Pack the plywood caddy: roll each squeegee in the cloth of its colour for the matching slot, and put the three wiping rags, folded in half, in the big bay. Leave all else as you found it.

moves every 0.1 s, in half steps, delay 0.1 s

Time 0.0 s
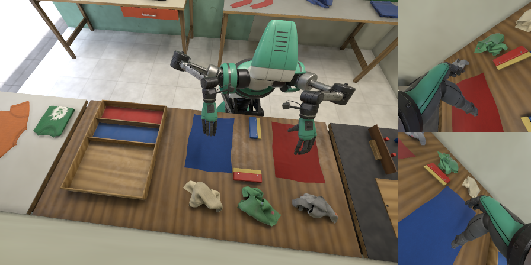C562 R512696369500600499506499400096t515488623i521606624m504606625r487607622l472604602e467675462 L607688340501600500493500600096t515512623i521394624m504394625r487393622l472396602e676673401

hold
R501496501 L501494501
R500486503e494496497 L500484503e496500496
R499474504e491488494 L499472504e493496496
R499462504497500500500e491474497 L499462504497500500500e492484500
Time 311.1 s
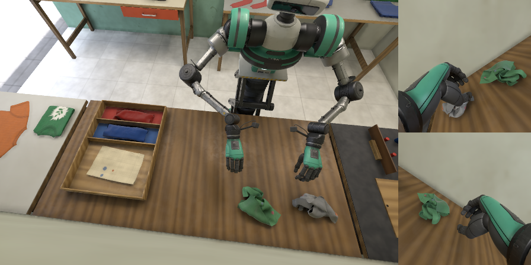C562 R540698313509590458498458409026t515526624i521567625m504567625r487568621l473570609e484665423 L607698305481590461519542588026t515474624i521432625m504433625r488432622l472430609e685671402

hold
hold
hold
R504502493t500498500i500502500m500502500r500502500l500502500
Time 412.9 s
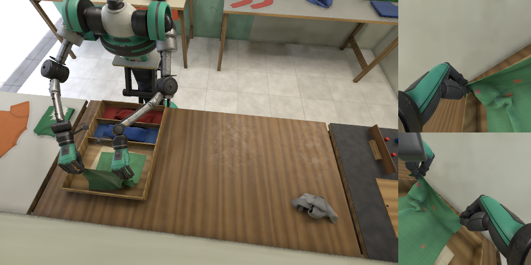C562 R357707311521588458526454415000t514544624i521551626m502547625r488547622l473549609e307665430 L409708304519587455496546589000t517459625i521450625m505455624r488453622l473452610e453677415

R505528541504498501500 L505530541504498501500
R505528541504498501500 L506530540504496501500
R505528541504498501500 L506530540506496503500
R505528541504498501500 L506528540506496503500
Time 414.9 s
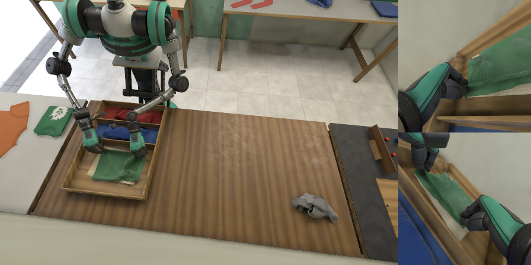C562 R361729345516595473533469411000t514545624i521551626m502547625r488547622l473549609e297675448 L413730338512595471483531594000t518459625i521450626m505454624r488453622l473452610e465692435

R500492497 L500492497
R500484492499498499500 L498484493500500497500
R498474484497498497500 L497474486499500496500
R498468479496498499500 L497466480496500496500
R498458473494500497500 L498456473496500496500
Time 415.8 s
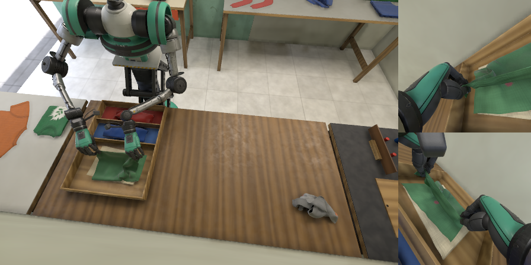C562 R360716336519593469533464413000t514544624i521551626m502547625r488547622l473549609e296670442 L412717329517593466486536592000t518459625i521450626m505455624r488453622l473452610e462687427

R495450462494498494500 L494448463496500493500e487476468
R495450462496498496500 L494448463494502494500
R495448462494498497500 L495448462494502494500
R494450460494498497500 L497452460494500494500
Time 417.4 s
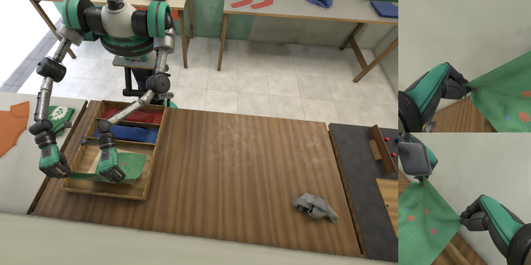C562 R356688298529585456532448421000t514544624i521551626m502547625r488547622l473549609e316657420 L408688292529583453495551586000t517459625i521450626m505455624r488453622l473452610e442663407

R499542496497502500500 L499542496497500500500
R499536499 L500538500497500500500
R500528500 L500532503
R499518501499500499500 L501516501
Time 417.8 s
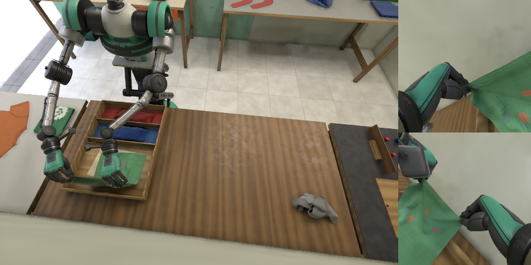C562 R356696297529584454531447421000t514544624i521551626m502547625r488547622l473549609e321660420 L408696291529582451495553585000t517459625i521450626m505455624r488453622l473452610e440664407

L500506500
R500498500
hold
hold
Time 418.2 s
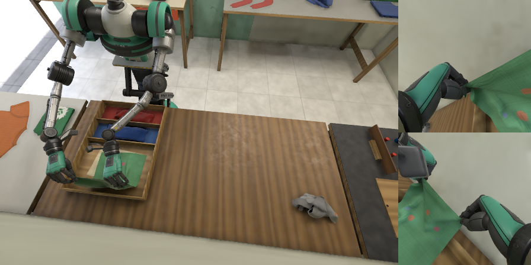C562 R356697297529584454531446422000t514544624i521551626m502547625r488547622l473549609e321660420 L408698291529582451495553585000t517459625i521450626m505455624r488453622l473452610e440664408

hold
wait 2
R500506503 L500504503
R500514506 L500512506
R502522510501500501500 L502524510
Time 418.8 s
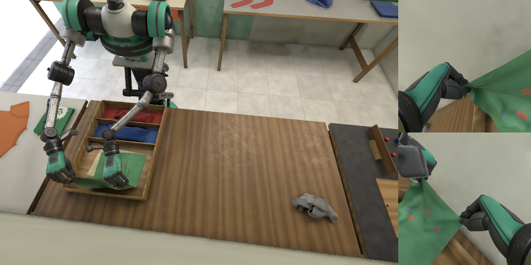C562 R356699297529584454531446422000t514544624i521551626m502547625r488547622l473549609e321661420 L408699291529582451495553585000t517459625i521450626m505455624r488453622l473452610e440664408

R502528513 L502530513501500501500
R503534520501500501500 L504536518503498503500
R503538525503500500500 L505538524501498504500
R503538531504498501500e475514517 L505538530503498503500
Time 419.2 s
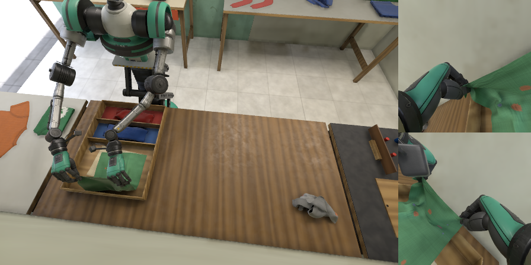C562 R356705301529585455531447421000t514544624i521551626m502547625r488547622l473549609e320665423 L408706295528583452494552585000t517459625i521450626m505455624r488453622l473452610e442669410

R503534534506498503500 L503534534504498504500e524526515
R505532538506498503500 L505530538504498504500
R506530542506498503500 L506530542504498504500
R506528545506498503500 L508528544507496504500
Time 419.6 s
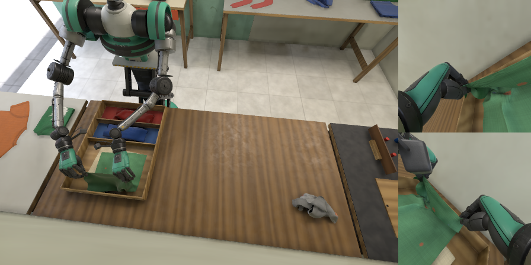C562 R357713308527587459533451419000t514544624i521551626m502547625r488547622l473549609e313666427 L409713303526585455491549587000t518459625i521450626m505455624r488453622l473452610e447675414

R506526545506498503500 L506526542507496504500
R505526544506498503500 L503526542504498504500
R505526544506498503500 L505528544504496504500
R505526544506498503500 L506528542504496504500
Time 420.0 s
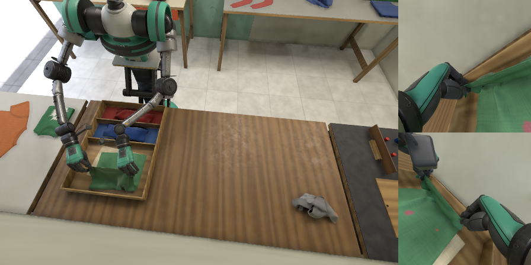C562 R358718317526589462535455418000t514544624i521551626m502547625r488547622l473549609e307668432 L410719312524588459488545588000t518459625i521450626m505455624r488453622l473452610e451681419

R506526542 L506526542506496503500
R505524544504500504500 L506526542506496503500
R506522545504500504500 L505524544506496506500
R506518545504498504500 L506522545506496506500
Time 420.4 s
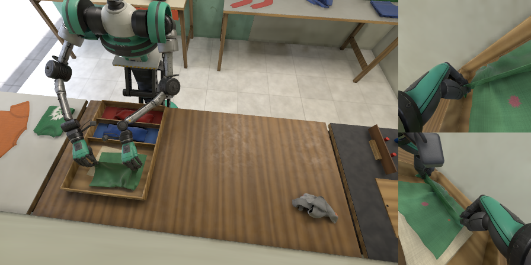C562 R359723326523591465536458417000t514544624i521551626m502547625r488547622l473549609e304673438 L411724321523590463484541590000t518459625i521450626m505455624r488453622l473452610e455686424

R506518545506498503500 L506520545506496506500
R506516545507498504500 L505518547506496506500e522516524
R506516545506498506500 L506516545504494507500e523514522
R506512540504498504500 L506514542506496506500
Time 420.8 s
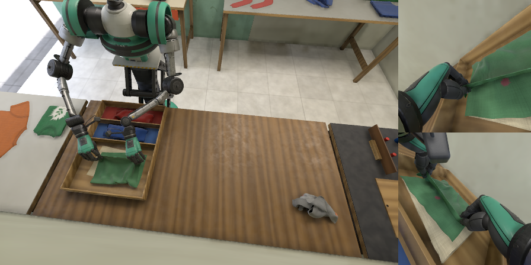C562 R360727336521593469538463416000t514545624i521551626m502547625r488547622l473549609e301676444 L413728330520592466479538590000t518459625i521450626m505455624r488453622l473452610e459689430

R505510532504498504500 L505512535506496506500
R503506523 L503508525
R503502517503498503500 L502504518503498503500
R502502510 L502502510
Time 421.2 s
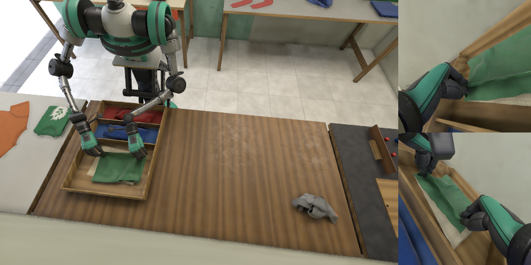C562 R361729341519594471540465415000t514545624i521551626m502547625r488547622l473549609e299677447 L413730336518593469477534591000t518459625i521450626m505455624r488453622l473452610e462691433

hold
Rm503491496
hold
L500498500
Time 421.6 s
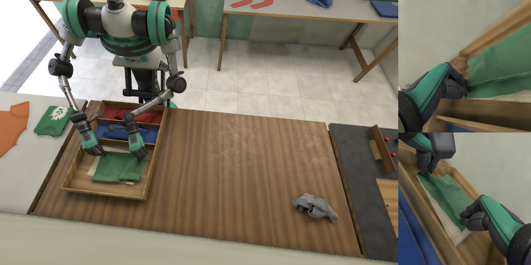C562 R361729342519594471540466415000t516545624i522551626m506549626r488547622l473549609e299677447 L413731337518594470476534591000t518459625i521450626m505455624r488453622l473452610e462691433

hold
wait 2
Rt503529485i497480491m498490494r500501500 Lt501469484i498519491m500507496r500499500l499499500
Rt501515492i498491496m497499497r499507501l499505501 Lt500483492i499507497m499498499r499493500l499495500
Rt499493499i500508500m498511499r500512501l498515501 Lt498504499i500493500m499487501r499485500l498484501
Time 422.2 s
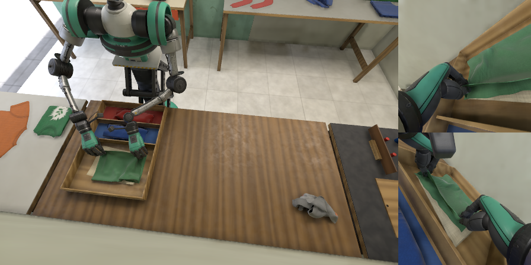C562 R361729341519594471540466415000t516545624i522552626m506549626r487549622l473550610e299677447 L413730337518594470476534591000t518459624i521449626m507454624r488452622l472450609e462691433

Rt499480501i501516500m499522502r500515500l499520500 Lt497515500i500484500m498479501r500483500l500480500
Rt500478501i499516499m499519500r500517500l500516500 Lt496518500i500484499m498479502r501488500
Ri499512499r500511499l501507499 Li500487499m499486500r501491500l501493499
R499500501t500495500i499504499m499502498l501503499 Lt499506500i500495499m499495500l501496499
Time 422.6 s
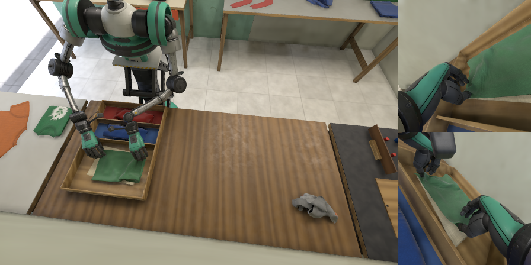C562 R361729342519594471540466415028t515525624i521568625m504569626r487567622l472569610e299677447 L413730337518594470476534591027t515474624i521432625m504432625r488435622l472431609e462691433

Rl501502499 Lt500501500m500499500l500498500
Ri500499500m500499500 Li500501500
Rt500501500 Lm500501500
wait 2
R501498501 L500498503
R500490506 L502492507
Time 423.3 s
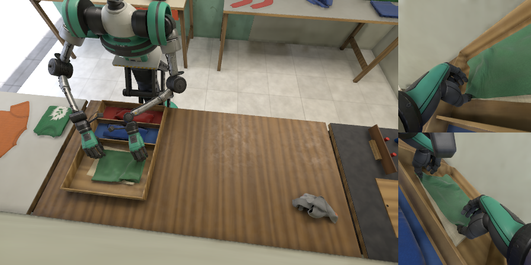C562 R361729342519594471540466415028t515525624i521568625m504569625r487569621l473571609e299677447 L413730337518594470476534591029t515475624i521432625m504432625r488432622l472429609e462691433

R502482510 L502482513
R502472513 L502472516
R502462513 L504460516
R502450510e482482502 L509450511500502500500
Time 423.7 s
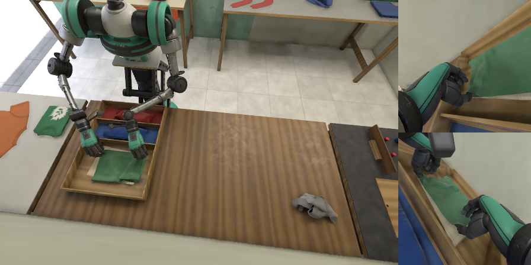C562 R361725344519594471540466415028t515525624i521568625m504568625r487569621l473571609e297676449 L414726339517594470476534591029t515475624i521432625m504432625r488432622l472429609e464692435

R501446504501502499500 L510444507499506501500
R504450501500508497500 L514450500499514504500
R504460499499512499500 L518458496500522506500
R508468497499512499500 L521462493499524507500
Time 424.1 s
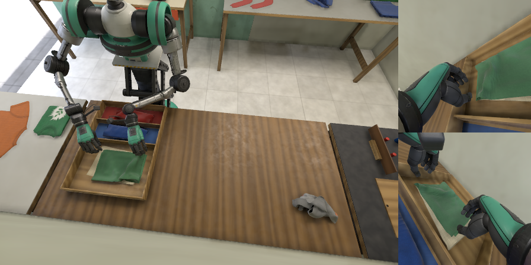C562 R362715345519594471537465414028t515525624i521568625m504568625r487569621l473571609e295675450 L416716340514594468482534592029t515475624i521432625m504432625r488432622l472429609e470690435

R508470494499512499500 L523464491499524507500
R508472494500512497500 L524468487499526507500
R510474493501512499500 L525468486499526507500
R508472491500512500500 L529468484499526507500e558470501
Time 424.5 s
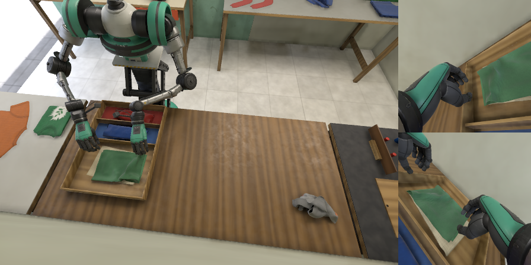C562 R363709343518593469529464411028t515525624i521568625m504568625r487569621l473571609e298677449 L420709338503594466497534594029t515475624i521432625m504432625r488432622l472429609e481687436

R511472491499512499500 L534470485499526507500
R513472490499512499500 L538470484499524507500
R515472490499510499500 L542472482499524507500
R515472490499510499500 L546470478497526509500
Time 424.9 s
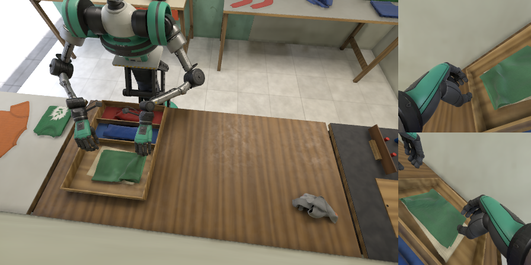C562 R365703341516593467521464409028t515525624i521568625m504568625r487569621l473571609e301678447 L427703335493594466512535593029t515475624i521432625m504432625r488432622l472429609e492680436

R515474490499510499500 L548472477497524509500
R514478489499510499500 L545476480499520507500
R513482490499508499500 L538484484500518506500
R508486491 L528486488499514504500
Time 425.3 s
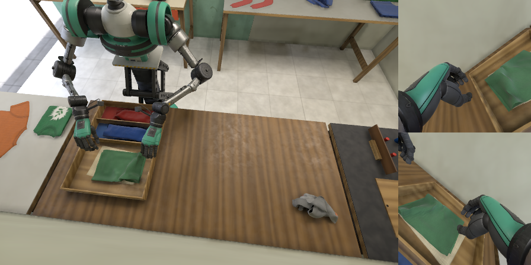C562 R368698339515592465514463408028t515525624i521568625m504568625r487569621l473571609e305679444 L436698330483593467525537590029t515475624i521432625m504432625r488432622l472429609e501671436

R507490493500504500500 L520490491500508503500
R503496497 L510496496
hold
hold
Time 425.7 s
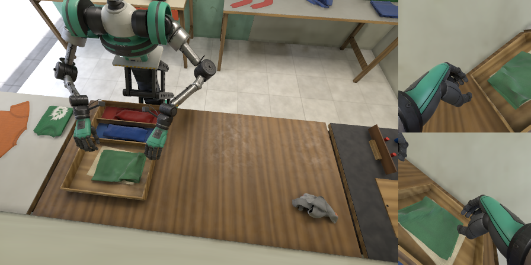C562 R369697338514592465512463408028t515525624i521568625m504568625r487569621l473571609e307679443 L439697329479592468529537588029t515475624i521432625m504432625r488432622l472429609e503669436

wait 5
L499500501
B500502500
L500500500 B500506500
B500512500
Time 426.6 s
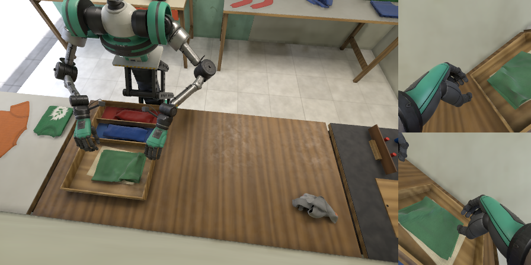C562 R370697338514592465512463408028t515525624i521568625m504568625r487569621l473571609e308679443 L439697329480593468529537588029t515475624i521432625m504432625r488432622l472429609e503669436

B500517500
B500521500
B500525500
B500529500
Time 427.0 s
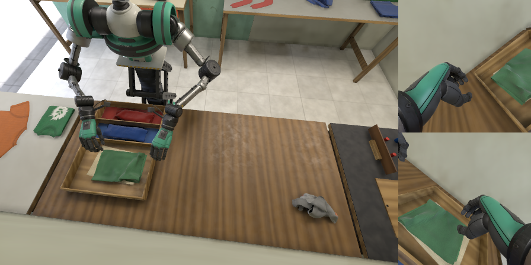C562 R378697337514592465512463408028t515525624i521568625m504568625r487569621l473571609e316679442 L448697328480593468529537588029t515475624i521432625m504432625r488432622l472429609e512669435

B501533500
B501536500
B500540500
B500544500
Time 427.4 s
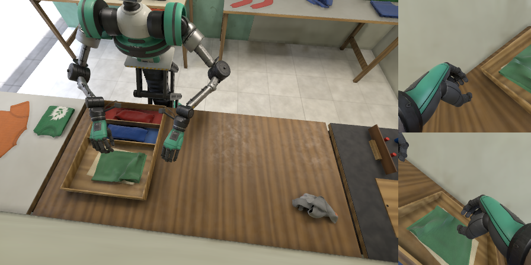C562 R393697335514592465512463408028t515525624i521568625m504568625r487569621l473571609e330679440 L462697326480593468529537588029t515475624i521432625m504432625r488432622l472429609e526669433

B500548500
B501551500
B500554500
B501556500
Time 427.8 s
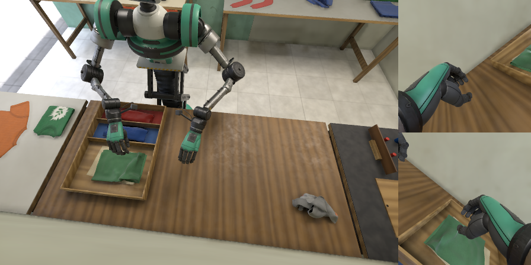C562 R413697333514592464512463408028t515525624i521568625m504568625r487569621l473571609e351679438 L483697324480593468529537588029t515475624i521432625m504432625r488432622l472429609e547669431

B500558500
R501498501 B501560500
B500563500
B501564499
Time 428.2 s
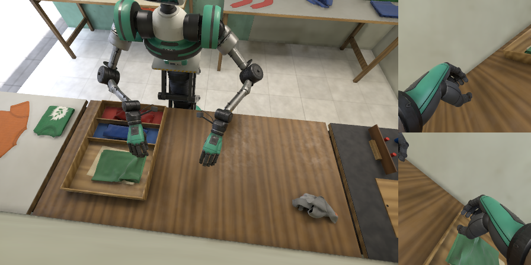C562 R438697330514592464512463408028t515525624i521568625m504568625r487569621l473571609e375679435 L507697321480593468529537588029t515475624i521432625m504432625r488432622l472429609e571669428

B500565499
B501566500
B500567500
B501567500
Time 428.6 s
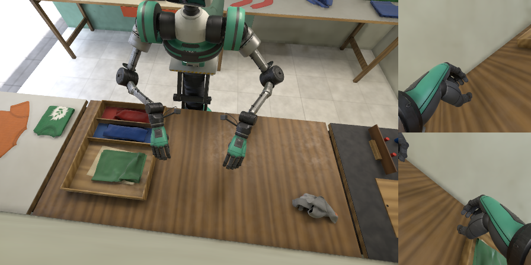C562 R465697327514592464512463408028t515525624i521568625m504568625r487569621l473571609e402679432 L534697318480593468529537588029t515475624i521432625m504432625r488432622l472429609e598669425

B500567500
B500566500
B500566500
B501565500
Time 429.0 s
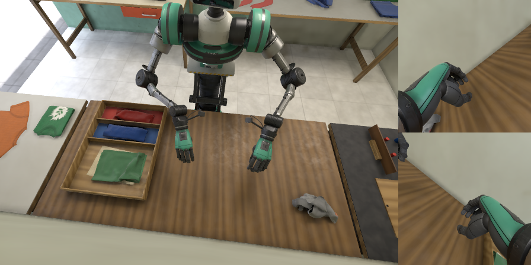C562 R492697324514592465512463408028t515525624i521568625m504568625r487569621l473571609e429679429 L561697315479592468529537588029t515475624i521432625m504432625r488432622l472429609e625669422

B501564500
B501562500
B500560500
B500558500
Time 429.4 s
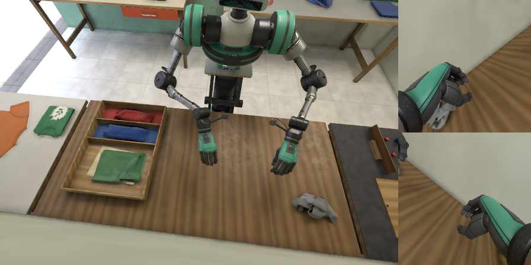C562 R518697321514592465512463408028t515525624i521568625m504568625r487569621l473571609e455679426 L587697311479593468529537588029t515475624i521432625m504432625r488432622l472429609e651669419

B500556500
B501553500
B501550500
B501547500
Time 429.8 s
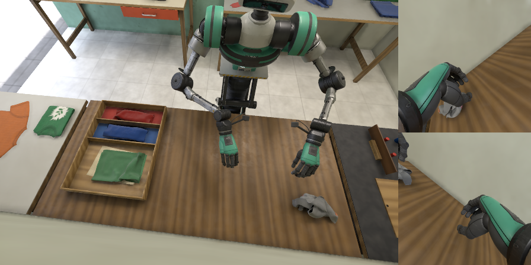C562 R540697318514592464512463408028t515525624i521568625m504568625r487569621l473571609e477679423 L609697309479592468529537588029t515475624i521432625m504432625r488432622l472429609e672669416

B500544500
B500540500
B500536500
B500532500
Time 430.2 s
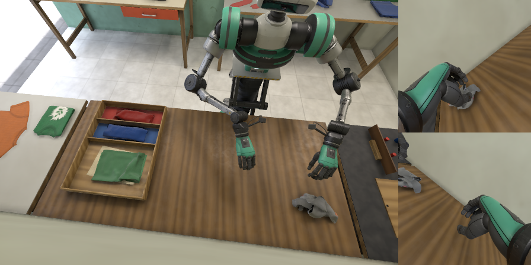C562 R556697316514592464512463408028t515525624i521568625m504568625r487569621l473571609e493679421 L626697307479592468529537588029t515475624i521432625m504432625r488432622l472429609e689669414

B500528500
B500524500
B500520500
B500516500
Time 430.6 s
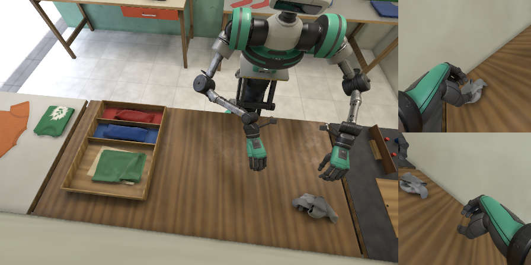C562 R566697315514592465512463408028t515525624i521568625m504568625r487569621l473571609e504679420 L636697306479592468529537588029t515475624i521432625m504432625r488432622l472429609e699669413

B500511500
B500506500
hold
hold
